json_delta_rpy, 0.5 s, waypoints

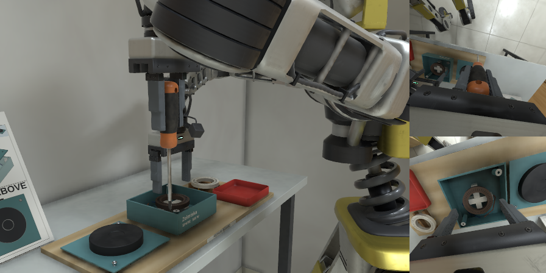R 399 -72 102, 1 0 -100, 45 89 0, 94. L 348 179 283, -1 0 -100, 45 89 0, 33. Base. Camera 220 721 368, 13 -97 -19, -99 -13 0

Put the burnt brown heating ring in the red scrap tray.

{"right": {"position": {"x": 0.6, "y": 0.3, "z": -40.4}, "rotation": {"roll": -0.1, "pitch": 0.1, "yaw": 0.2}}, "left": {"position": {"x": -0.1, "y": -0.1, "z": 0.3}, "grip": 0.21}}
